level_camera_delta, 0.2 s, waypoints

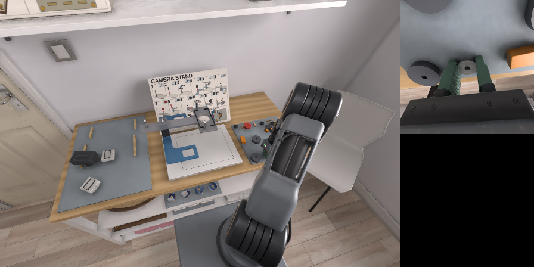R 345 719 471, 0 100 -1, 96 1 26, 29. Base. Head -15 50. Camera 738, 0 77 64, 100 0 0

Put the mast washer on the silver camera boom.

R500498500500500500472 E500500
